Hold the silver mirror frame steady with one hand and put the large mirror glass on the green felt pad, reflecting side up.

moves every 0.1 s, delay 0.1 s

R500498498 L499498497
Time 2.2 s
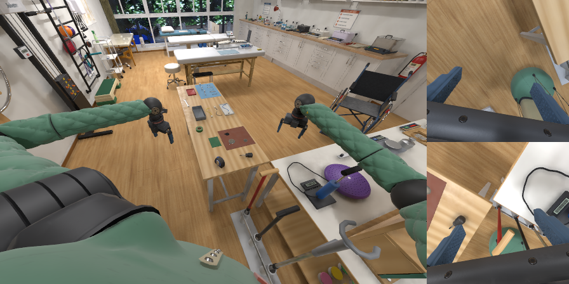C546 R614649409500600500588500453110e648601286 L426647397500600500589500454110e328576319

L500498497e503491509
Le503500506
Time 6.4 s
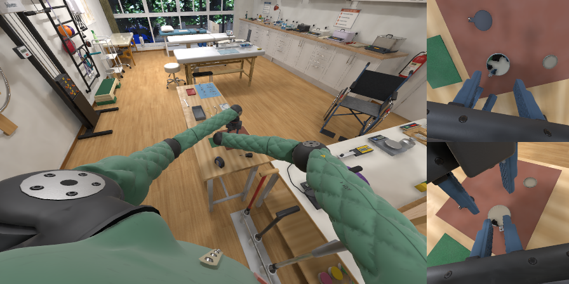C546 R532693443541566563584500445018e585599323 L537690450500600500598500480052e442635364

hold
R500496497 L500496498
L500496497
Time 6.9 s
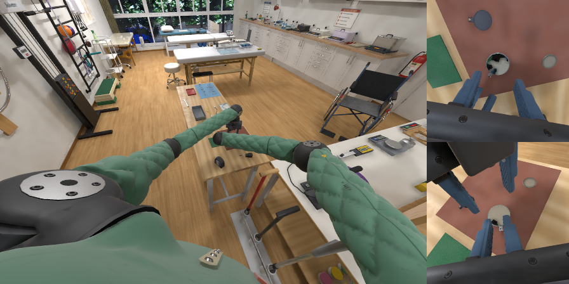C546 R532693442541566563584500445018e585599323 L537689450500600500598500480052e442635364

hold
R501506500500501500500 L500501500
R502514502500502500500 L500504500500501500500
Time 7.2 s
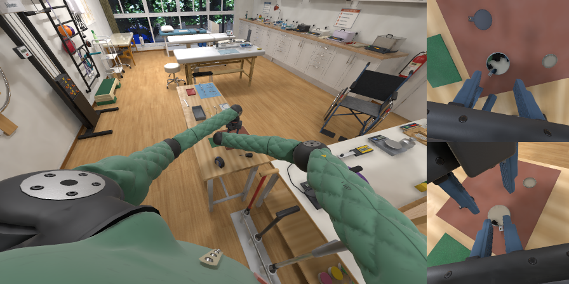C546 R532693442541566563584500445018e585599323 L536689450500600500598500480052e442635364

R502519503500502500500 L501508500500502500500
R502519503500502500500 L501512500
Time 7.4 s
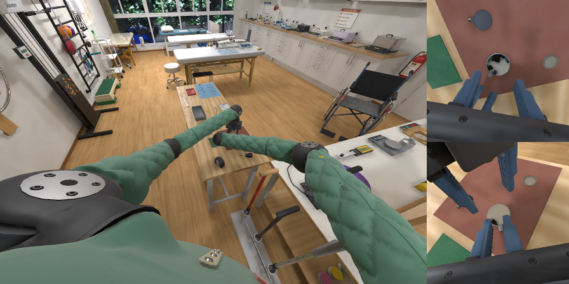C546 R532696443542566562583500444018e583601323 L536691450500600500598500479052e442635364

R502517501 L501515499
R501515500 L500516499
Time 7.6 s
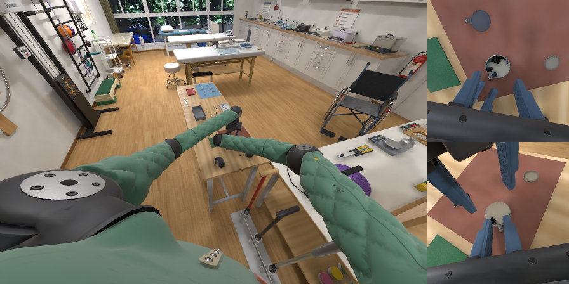C546 R532701444543566561582500442018e578605323 L537694450500600500598500478052e443636364

R502510500 L501515498
R501506499 L501514498
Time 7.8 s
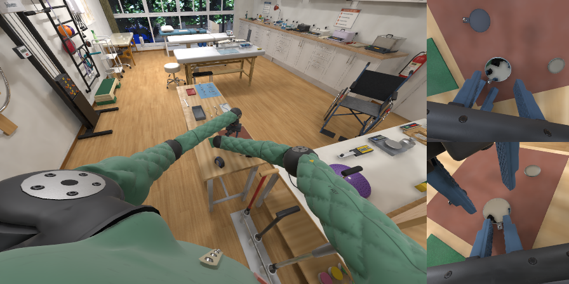C546 R532704444543566561582500442018e578605322 L537697450500600500598500478052e444636363

R501503498 L500512498
R500501498500500500489 L500510499
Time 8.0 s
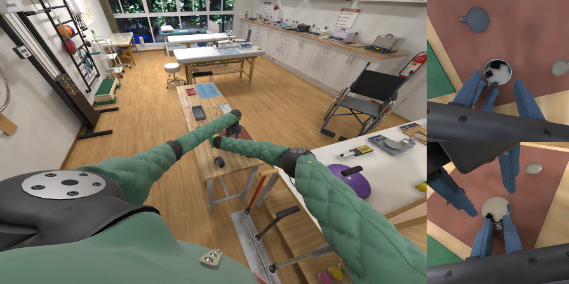C546 R533705445543566562582500442018e576607322 L537701450500600500598500478052e445637362

L500508499
R500502498500500500500 L500508499
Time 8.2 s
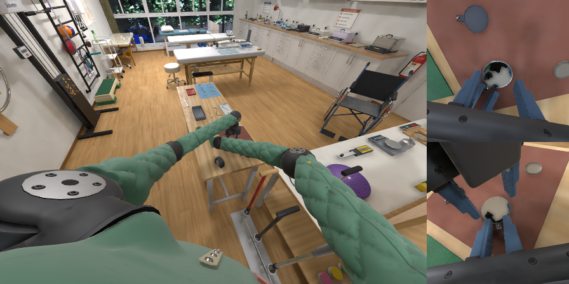C546 R533706445543565562582500442018e576607323 L537703451500600500598500478052e445638362

L500505499
L500503499
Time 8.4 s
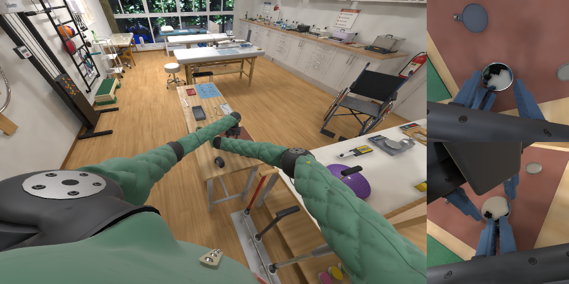C546 R533706445544565562582500442007e576607323 L537705451500600500598500478052e446638362

hold
hold
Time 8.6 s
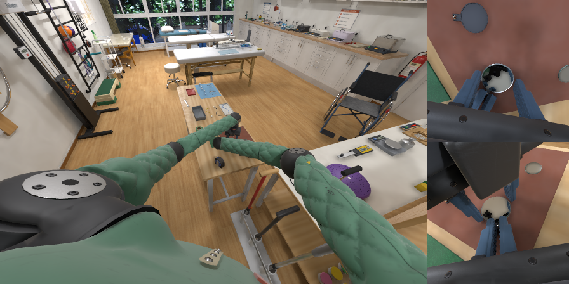C546 R533706445544565562582500442007e576607323 L537706451500600500598500478052e446638362

hold
L501500499
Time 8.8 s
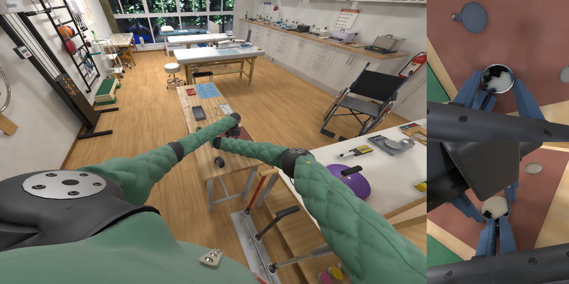C546 R533705445544565562582500442007e576607323 L537706451500600500598500478052e446638362

L501502499
L500502498
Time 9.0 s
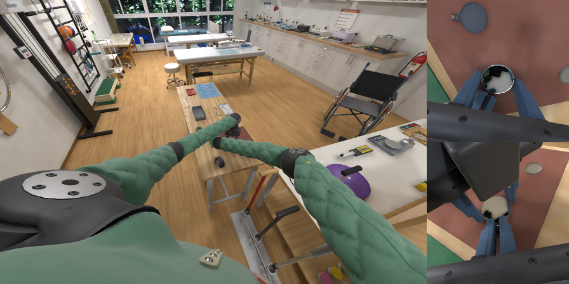C546 R533705445544565562582500442007e576607323 L537706451500600500598500478052e446638362

L500501498
hold
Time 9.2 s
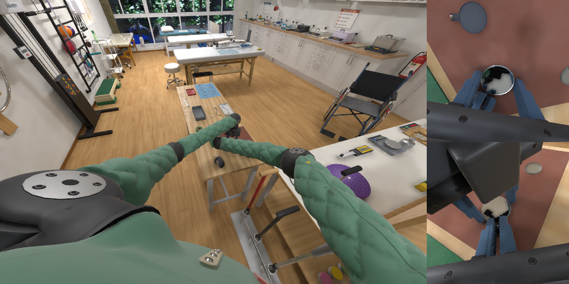C546 R533705445544565562582500442007e576607323 L537707451500600500598500478052e446639362

L500501499501500500494
hold
